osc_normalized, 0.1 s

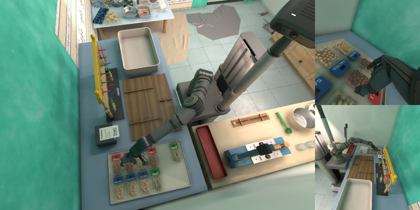R 603 371 42, 3 26 -97, 100 -3 3, 37, tips 13 5 104, 13 74 106, 5 36 62. Base. Camera 489 485 1001, -13 -42 -90, -97 23 3

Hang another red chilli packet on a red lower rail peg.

[0.001, 0.000, -0.042, 0.002, -0.006, -0.007, 0.07, 0.000, 0.000, 0.000, 0.000, 0.000, 0.000, 0.000, 0.000, 0.000, 0.000, 0.000, 0.000]
